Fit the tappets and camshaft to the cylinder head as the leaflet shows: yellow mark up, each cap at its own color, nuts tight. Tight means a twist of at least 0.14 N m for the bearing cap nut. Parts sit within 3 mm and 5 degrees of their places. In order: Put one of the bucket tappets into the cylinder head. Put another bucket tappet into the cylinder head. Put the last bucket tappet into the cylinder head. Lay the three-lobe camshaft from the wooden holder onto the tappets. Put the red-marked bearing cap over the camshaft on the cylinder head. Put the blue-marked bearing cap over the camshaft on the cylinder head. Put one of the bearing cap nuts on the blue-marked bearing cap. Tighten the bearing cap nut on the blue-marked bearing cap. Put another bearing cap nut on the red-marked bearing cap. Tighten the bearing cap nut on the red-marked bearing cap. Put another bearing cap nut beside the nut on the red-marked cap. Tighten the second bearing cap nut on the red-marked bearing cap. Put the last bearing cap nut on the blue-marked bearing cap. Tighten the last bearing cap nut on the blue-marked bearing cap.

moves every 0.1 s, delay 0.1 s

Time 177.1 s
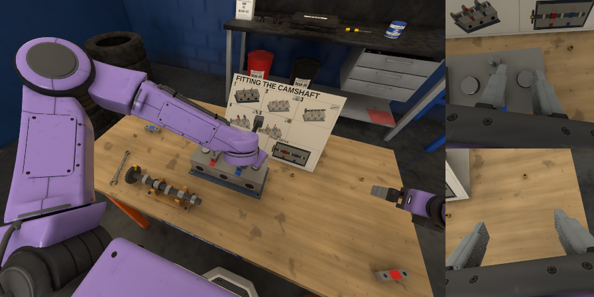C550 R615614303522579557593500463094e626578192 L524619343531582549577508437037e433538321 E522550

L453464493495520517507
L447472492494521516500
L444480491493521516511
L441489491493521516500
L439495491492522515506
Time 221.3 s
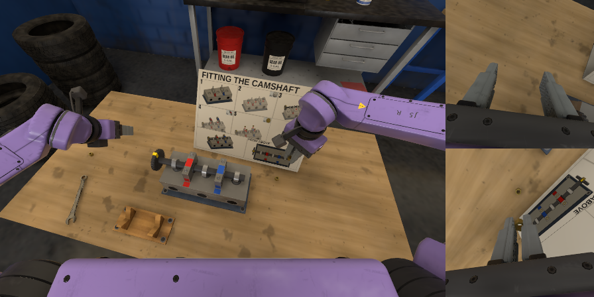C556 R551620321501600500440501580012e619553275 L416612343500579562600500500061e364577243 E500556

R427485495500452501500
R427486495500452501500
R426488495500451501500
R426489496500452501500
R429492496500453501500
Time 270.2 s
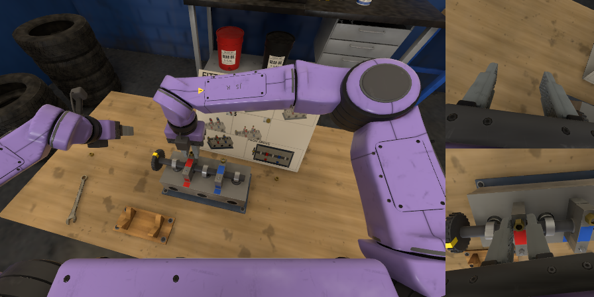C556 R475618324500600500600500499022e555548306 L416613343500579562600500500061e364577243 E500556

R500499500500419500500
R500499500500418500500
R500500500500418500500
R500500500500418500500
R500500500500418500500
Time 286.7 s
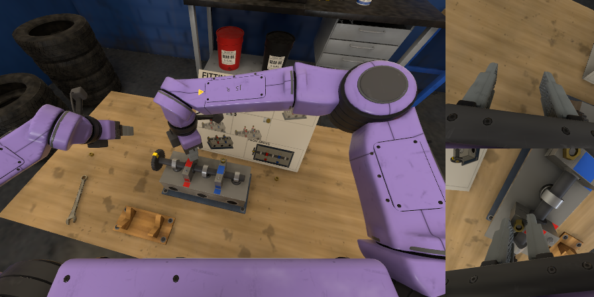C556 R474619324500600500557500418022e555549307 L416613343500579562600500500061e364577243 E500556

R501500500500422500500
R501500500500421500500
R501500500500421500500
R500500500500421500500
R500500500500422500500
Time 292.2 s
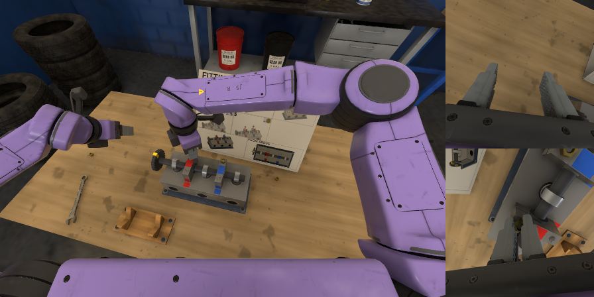C556 R474619324500600500545500411012e555549306 L416613343500579562600500500061e364577243 E500556

hold
hold
R500500499500498500510
hold
hold
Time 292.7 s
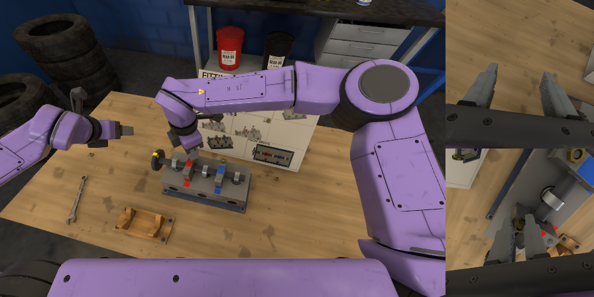C556 R474619324500600500551500414022e555549306 L416613343500579562600500500061e364577243 E500556

hold
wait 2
R503491501501499500500 L492505500497495496500
R509482502502498500500 L483510501494489492500
R525477505505493500500 L468519502488479486500
R543479508508488499500 L456526503484471482491
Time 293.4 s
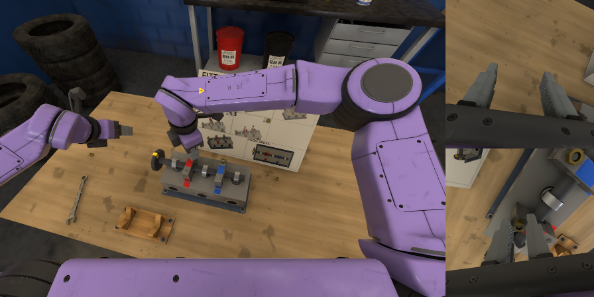C556 R475617324500600501553501415022e556548306 L414614343500580560600497504061e364578243 E500556

R560483510511484499500 L446531503481464480500
R569487512512481498506 L442534503479460480492
R574490513513480497500 L440535503479457481500
R575492513513480496512 L440535503478455483494
R575494513513480495500 L439536503478454486500
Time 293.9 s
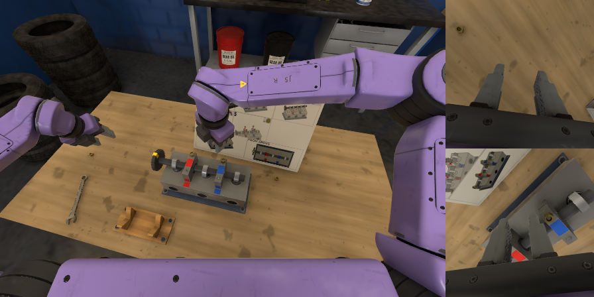C556 R496611328499599514569511428028e576541301 L394625344500592538584479550044e364575245 E500556

R575495512513480494508 L441538503478454489500
R576496513513480493500 L445538503479455492500
R576497513513481493508 L451538503481457495500
R576498513513481492500 L463534502485466498500
R576499512513481492507 L475528501489475500500
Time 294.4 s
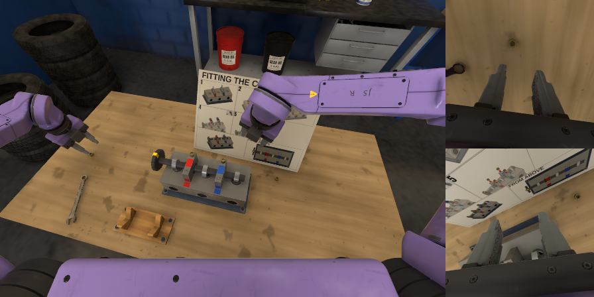C556 R522609333499595530584516449052e602540287 L374639345501599512542489590038e368563259 E500556

R576500512513481491500 L487518500494486500500
R576501512513482490500 L494509500
R576503512514482490500
R575505512513483489500
R571507511513483489500
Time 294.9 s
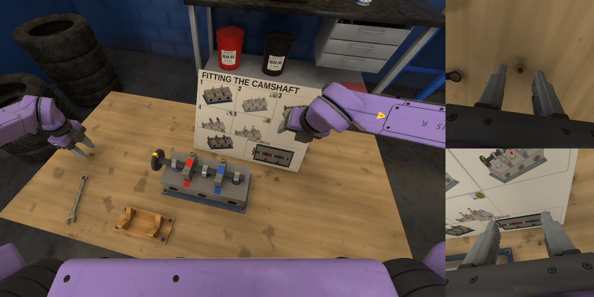C556 R554608339499588548596513477059e623551265 L366648345500600500515500599038e371562268 E500556

R566509511512485489500
R554510509510488490500
R541510507508491492500
R525507504
R513504502
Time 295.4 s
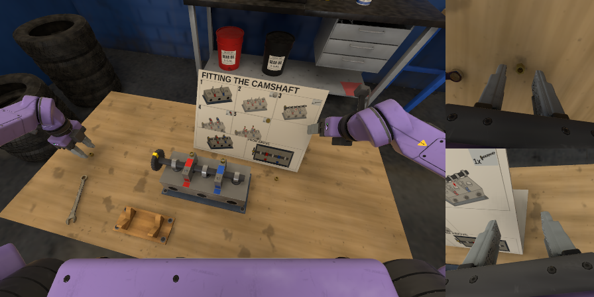C556 R577611342499580560600503498059e632573246 L365648346500600500515500599038e371562268 E500556

hold
hold
hold
hold
L500505500500503500493
L500511500500506500492
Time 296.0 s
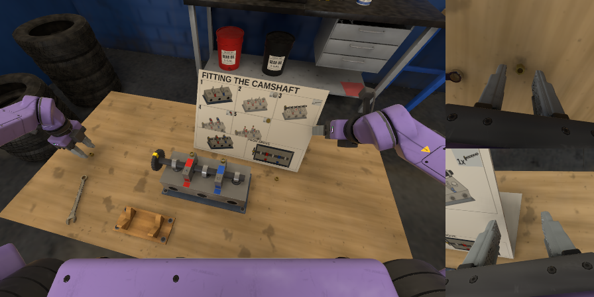C556 R581612343500579562600500500059e632577243 L366648345500600500515500599038e371562268 E500556

L500516500500506500500
L500518500
L500513500500502500500
L500508500
hold
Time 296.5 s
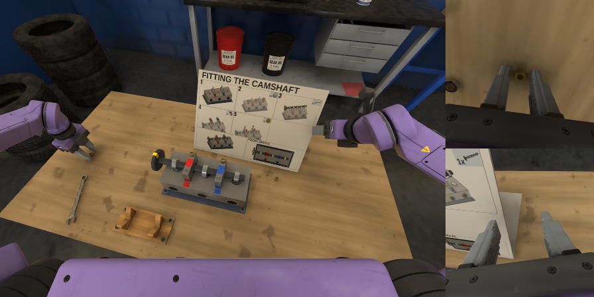C556 R581612343500579562600500500059e632577243 L366652345500600500520500598030e372563269 E500556

L500501500500500500494
hold
L500500500500500500476
hold
hold
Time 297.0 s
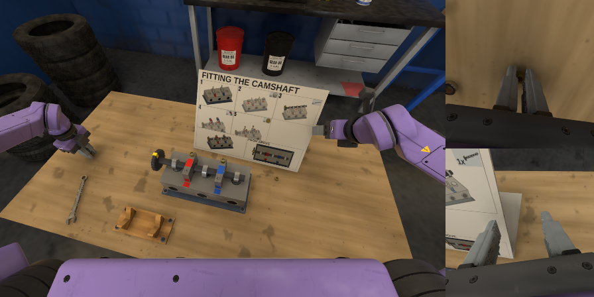C556 R581612343500579562600500500059e632577243 L365654346500600500521500598012e372564270 E500556

hold
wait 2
L504491499
L510481497
L524470492500498500500
L538463486500497500500
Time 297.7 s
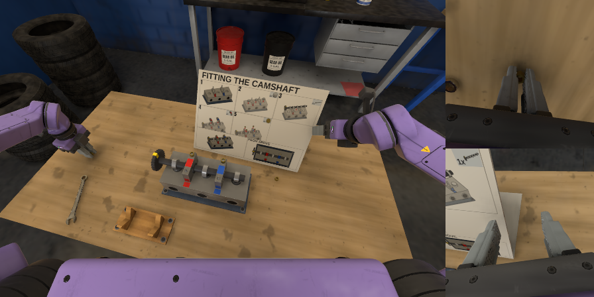C556 R581612343500579562600500500059e632577243 L367652345500600500521500598012e371563268 E500556

L551459482500496500500
L559458480500496500500
L563458479499496500500
L564459478499495500500
L565461477499495500500
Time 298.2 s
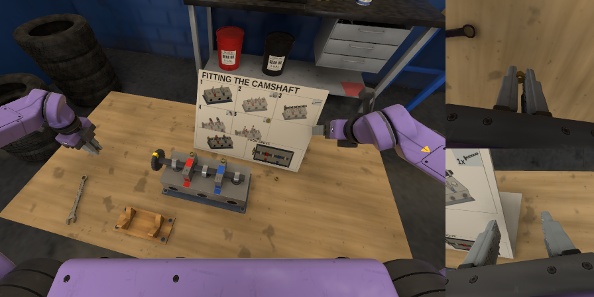C556 R581612343500579562600500500059e632577243 L385637340500600501516499599012e368560260 E500556

L566462477499495500500
L567463477499495499500
L567464477499496499500
L568466477499496499500
L568468476499496499500
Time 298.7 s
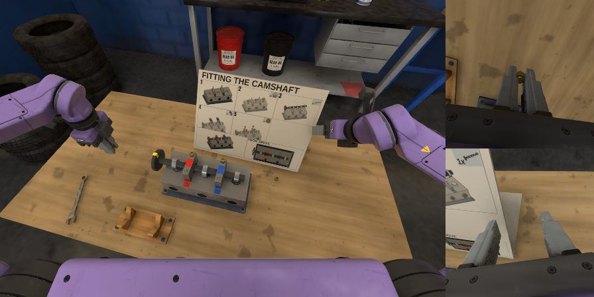C556 R581612343500579562600500500059e632577243 L410622331500600500510500600012e369555258 E500556

L570470476500495499500
L571472475500495499500
L572475475500495499500
L573479475499496499500
L574486474499496499500
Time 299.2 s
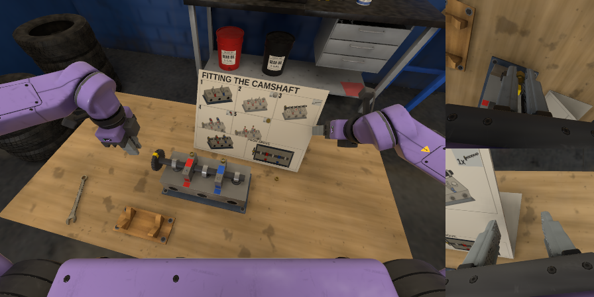C556 R581612343500579562600500500059e632577243 L436610322500600501503499600012e375545265 E500556

L574494475499496499500
L570507476499495499500
L563519478
L546527483499497498500
L529527489
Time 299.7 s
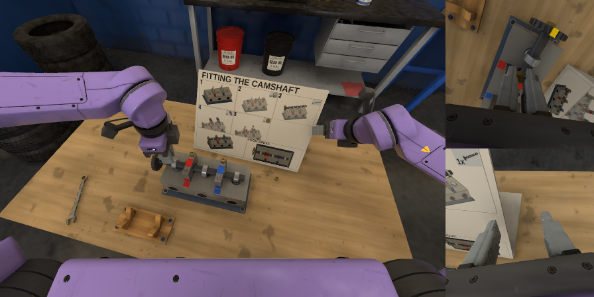C556 R581612343500579562600500500059e632577243 L463609313499600500497500600012e389535278 E500556

L514520494
R499500500
L502505499
hold
hold
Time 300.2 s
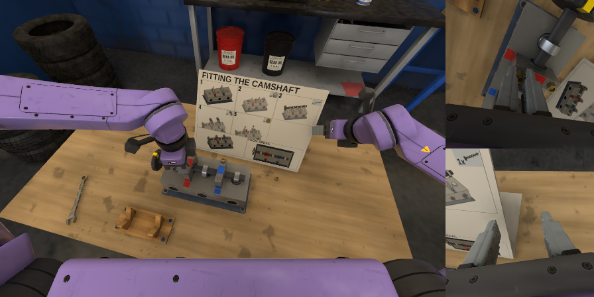C556 R581612343500579562600500500059e632577243 L470616310500600500496500600012e394536284 E500556

hold
hold
L501501500
L501503501501499501500
L501504501
L501505501
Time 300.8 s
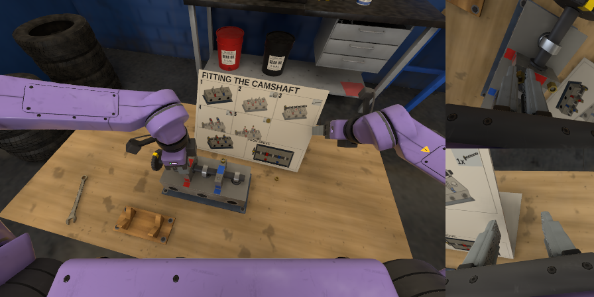C556 R581612343500579562600500500059e632577243 L471616311500600500496500600012e395536285 E500556

L501505500500500500500
L500504499
L500504499
L500504500
hold
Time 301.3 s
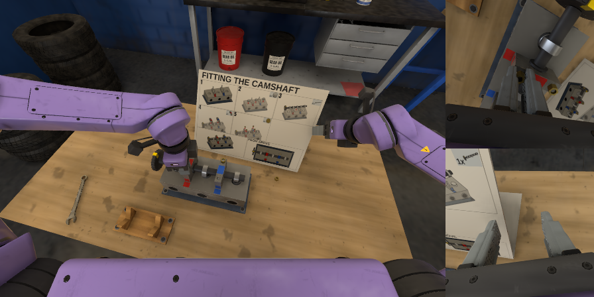C556 R581612343500579562600500500059e632577243 L471618311500600500495500600012e395537285 E500556

L500500500
hold
hold
hold
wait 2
L500500500500525500500
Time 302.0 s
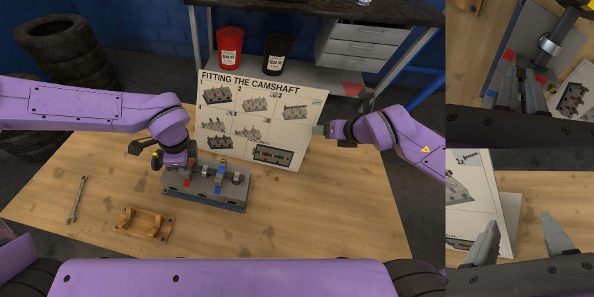C556 R581612343500579562600500500059e632577243 L471618311500600500495500600012e395537285 E500556

L500500500500549500500
L500500500500571500500
L500500500500579500500
L500500500500582500500
L500500500500582500500
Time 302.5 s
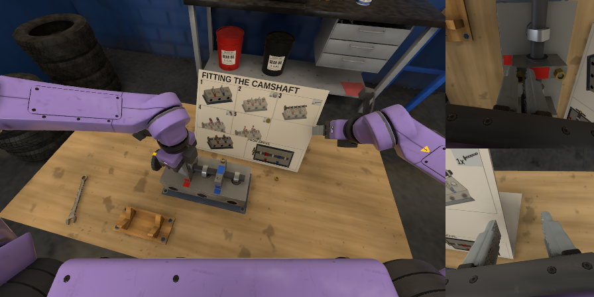C556 R581612343500579562600500500059e632577243 L471618311500600500543500590012e395537285 E500556

L501500500500582500500
L501500500500583500500
L501500500500583500500
L501500500500583500500
L501500500500583500500
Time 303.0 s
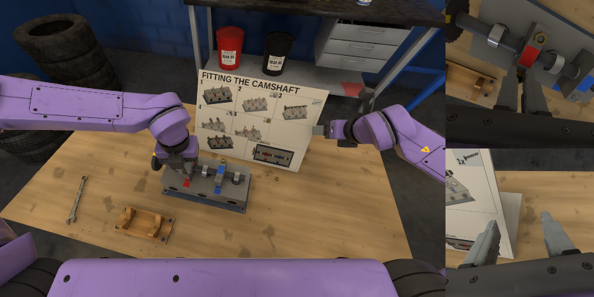C556 R581612343500579562600500500059e632577243 L471618311500600500600500492012e396537286 E500556

L501500500500583500500
L501500500500583500500
L501500500500583499500
L501500500500583500500
L501500499500583500500
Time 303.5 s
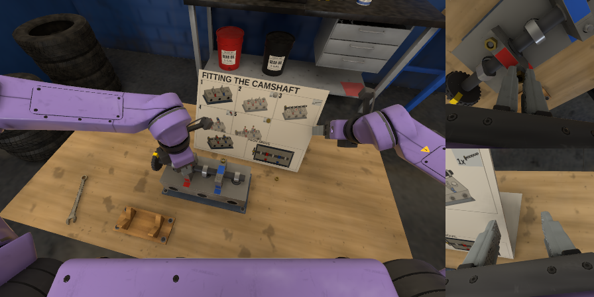C556 R581612343500579562600500500059e632577243 L471618311499600500537500407012e396537286 E500556

L501500499500583500500
L501500499500584500500
L501500499500584500500
L501500499500583500500
L501500499500583500500
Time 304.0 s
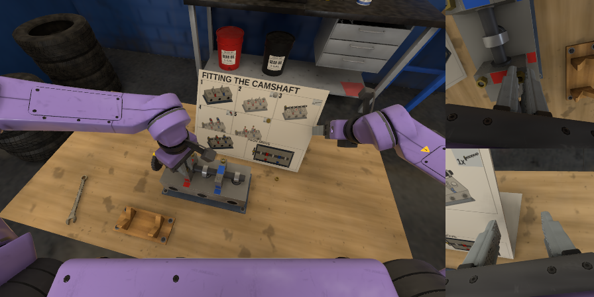C556 R581612343500579562600500500059e632577243 L471618311500600501433500426012e395537285 E500556

L500500499500583501500
L500500499500583501500
L500500499500579501500
L500500499500559501500
L500500499500531501510
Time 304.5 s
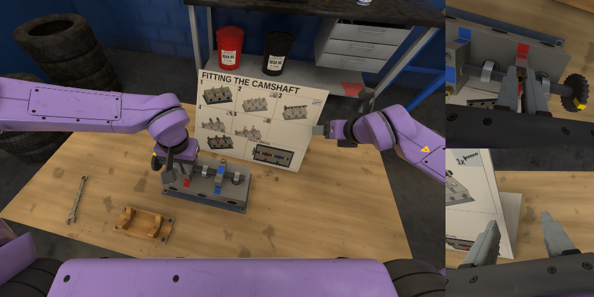C556 R581612343500579562600500500059e632577243 L471618311500600500404500526012e395537285 E500556

L500500499500491501500
L500500500500457500500
L500500501500434500500
L500500501500423500500
L500500500500420500500
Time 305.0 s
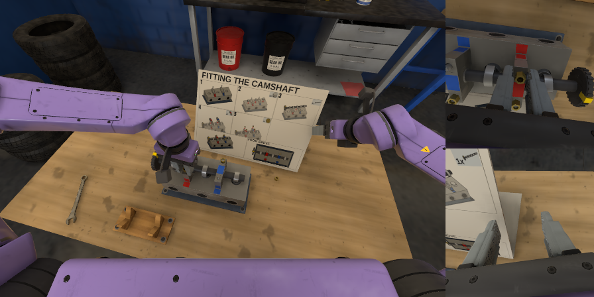C556 R581612343500579562600500500059e632577243 L471618311500600500404500529022e395537286 E500556

L500500500500419500500e501497499
L500500500500419500500
L500500500500418499500
L500500500500418499500
L500500500500418500500
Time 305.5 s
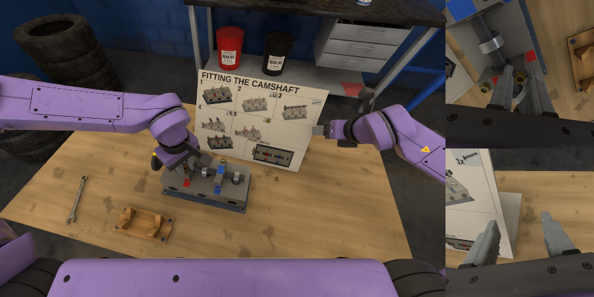C556 R581612343500579562600500500059e632577243 L471618311500600500436500423022e395537286 E500556

L500500500500419500500
L500500500500419500500
L500500500500418500500
L500500500500418500500
L500500500500418500500
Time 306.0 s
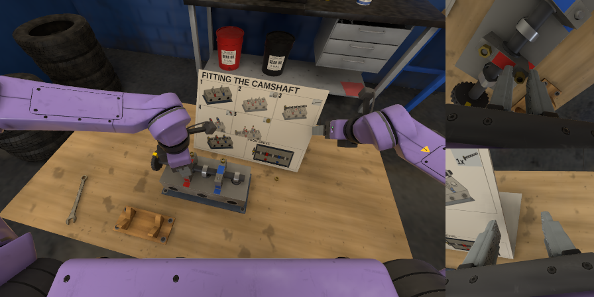C556 R581612343500579562600500500059e632577243 L471618311500600500529500404022e395537286 E500556

L500500500500418500500
L500500500500419500500
L500500500500419500500
L500499500500419500500
L500499500500418500500
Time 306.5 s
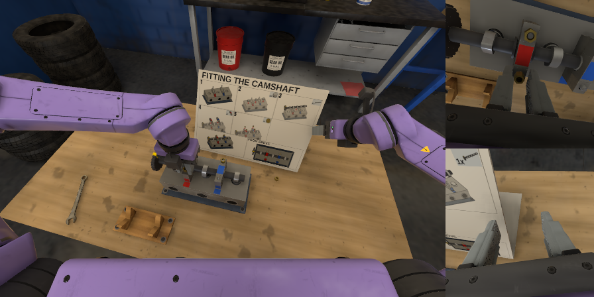C556 R581612343500579562600500500059e632577243 L471618311500600500600500492022e395537286 E500556

L500500500500418500500
L500500500500418500500
L500500500500418500500e502497499
L500500500500422500500
L500500499500443500500
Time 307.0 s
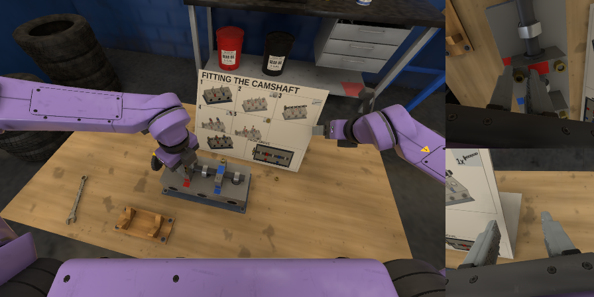C556 R581612343500579562600500500059e632577243 L471618311500600500562500579022e395538286 E500556

L500500499500466500500
hold
hold
hold
hold
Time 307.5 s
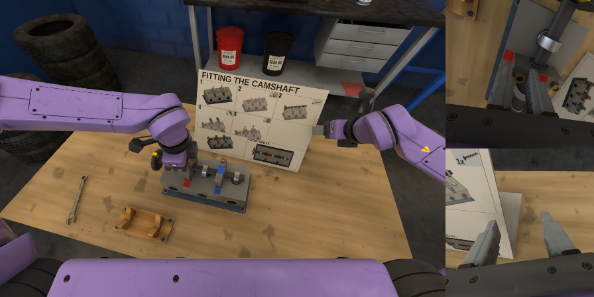C556 R581612343500579562600500500059e632577243 L471618311500600500505500600022e395537285 E500556

L500500500500525500478
L500500500500549500500
L500500500500570500500
L500500500500578500500
L500500500500580500500
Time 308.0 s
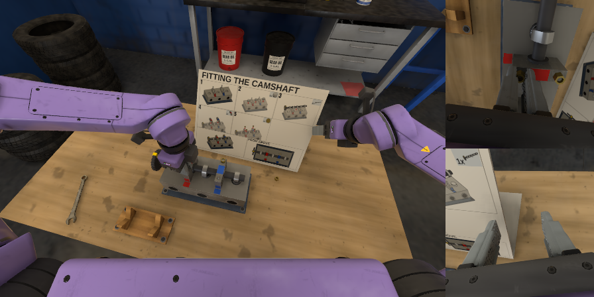C556 R581612343500579562600500500059e632577243 L471618311500600500532500595012e395537286 E500556

L500500500500581500500
L500500500500582500500
L500500501500582500500
L500500501500582500500
L500500501500582500500
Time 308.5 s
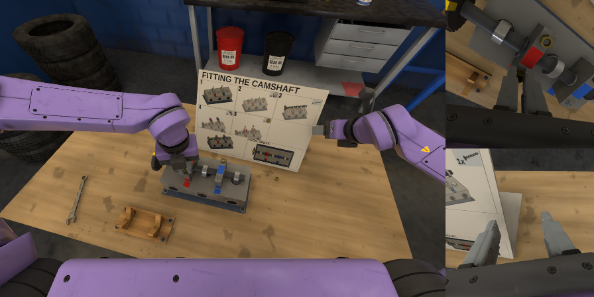C556 R581612343500579562600500500059e632577243 L471618311500600500600500506012e395537286 E500556

L501500501500582500500
L501500501500582500500
L501500501500582500500
L501500500500582500500
L501500500500582499500
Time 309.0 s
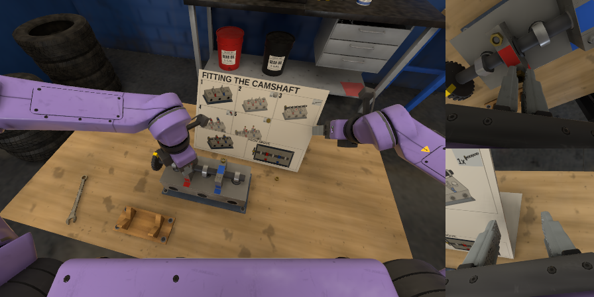C556 R581612343500579562600500500059e632577243 L471618311499600500551500414012e396537286 E500556

L501500500500581499500
L501500500500581499500
L501500500500582500500
L501500500500582500500
L501500500500582500500
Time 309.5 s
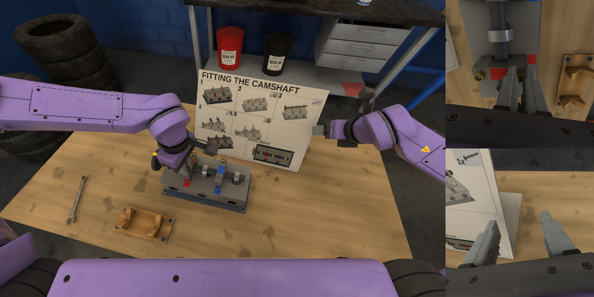C556 R581612343500579562600500500059e632577243 L471618311500600500448500415012e395537286 E500556

L501500499500582500500
L501500499500582500500
L501500499500582500500
L501500499500578500500
L501500499500557500500
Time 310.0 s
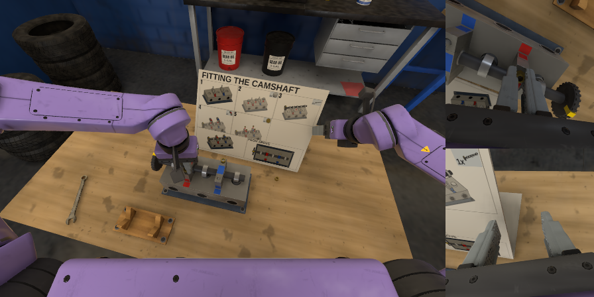C556 R581612343500579562600500500059e632577243 L471618311500600500400500507012e395537286 E500556

L500500499500530500510
L500500499500490500500
L500500499500457500500
L500500500500434500500
L500500500500423500500e502497500
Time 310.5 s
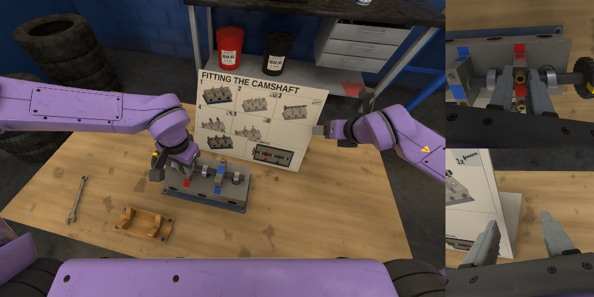C556 R581612343500579562600500500059e632577243 L471618311500600500408500538022e395537286 E500556

L500500500500420500500
L500500500500419500500
L500500500500419499500
L500500500500418499500
L500500500500418499500
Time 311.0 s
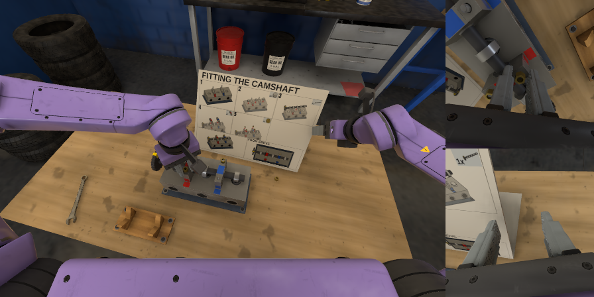C556 R581613343500579562600500500059e632577243 L471619311499600500421500439022e396537286 E500556

L500500500500418500500
L500500500500418500500
L500500500500418500500
L500500500500418500500
L499500500500419500500
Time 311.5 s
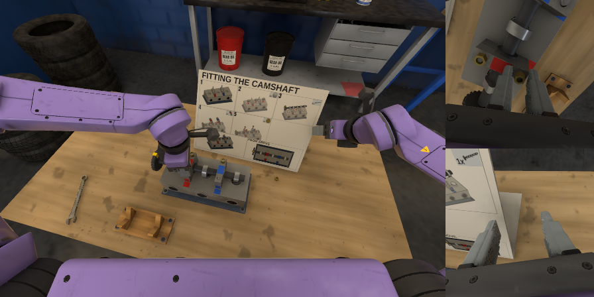C556 R581613343500579562600500500059e632577243 L471619311500600500518500402022e395537286 E500556

L499500500500419500500
L500500500500419500500
L500500500500418500500
L500500500500418500500e501497499
L500500500500418500500
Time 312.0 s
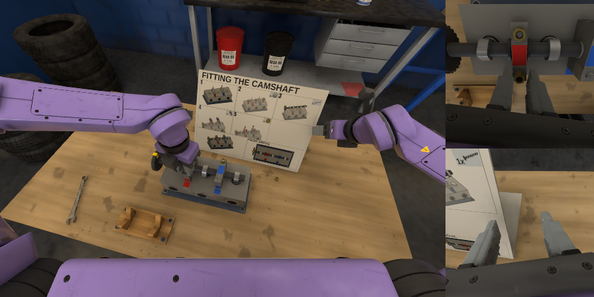C556 R581613343500579562600500500059e632577243 L471619311500600500595500470022e395538286 E500556

L500500500500418500500
L500499500500419500500
L500499500500419500500
L500500500500419500500
L500500500500422500500
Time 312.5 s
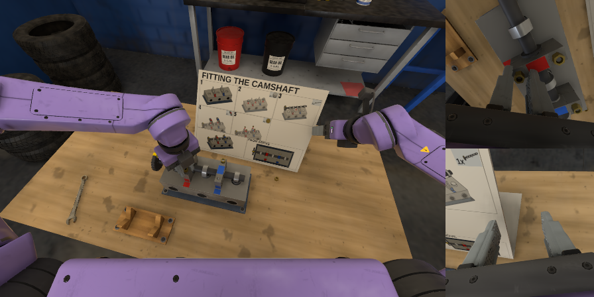C556 R581613343500579562600500500059e632577243 L471619311500600500571500571022e395537286 E500556

L500500499500442500500
L500500499500466500500
hold
L500500500
hold
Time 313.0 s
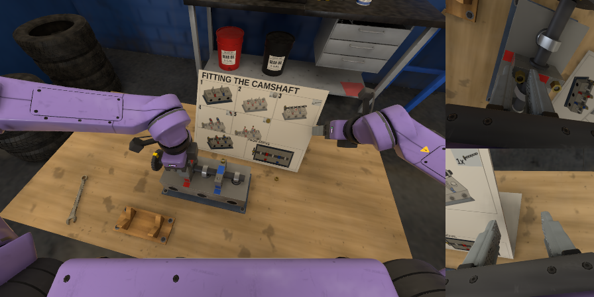C556 R581613343500579562600500500059e632577243 L471619311500600500507500600022e395537286 E500556

hold
L500500500500524500478
L500500500500548500500
L500500500500569500500
L500500500500578500500
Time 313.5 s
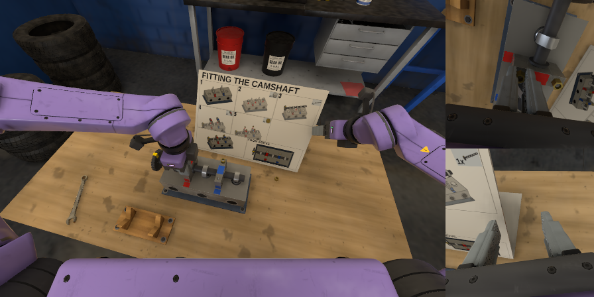C556 R581613343500579562600500500059e632577243 L471619311500600500524500597012e395537286 E500556

L500500500500581500500
L500500500500581500500
L500500500500581500500
L500500501500581500500
L500500501500582500500
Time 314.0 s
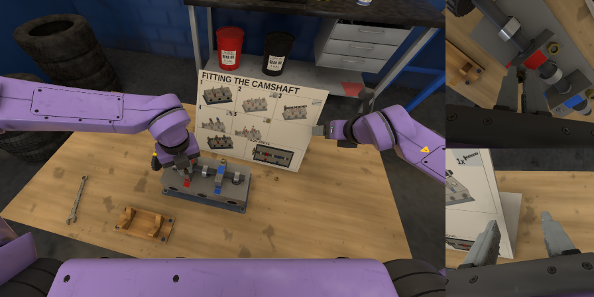C556 R581613343500579562600500500059e632577243 L471619311500600500596500528012e395538286 E500556

L500500501501582500500
L501500501501582500500
L501500501500582500500
L501500500500582500500
L501500500500582500500
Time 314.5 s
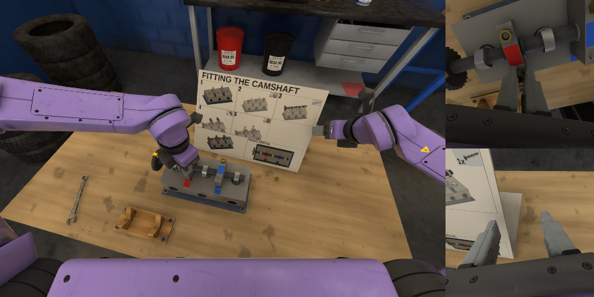C556 R581613343500579562600500500059e632577243 L471619311500600500569500427012e395538286 E500556

L501500500500581500500
L501500500500581500500
L501500500500581500500
L501500500500582500500
L501500500500582500500
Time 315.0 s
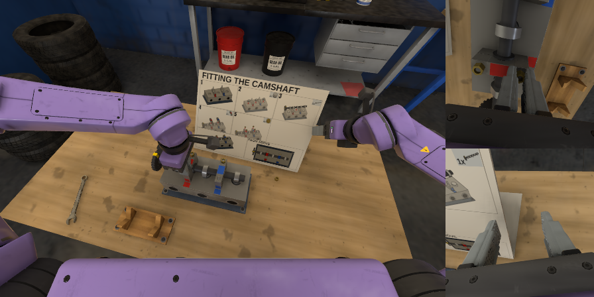C556 R581613343500579562600500500059e632577243 L471619311500600500468500405012e395537286 E500556

L501500500500582500500
L501500499500582500500
L501500499500582500500
L501500499500582500500
L501500499500577500500
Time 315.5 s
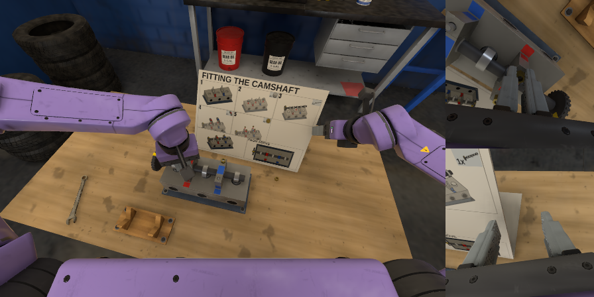C556 R581613343500579562600500500059e632577243 L471619311500600500401500485012e395537286 E500556

L501500499500557500500
L500500499500530500510
L500500499500490500500
L500500500500457500500
L500500500500434500500
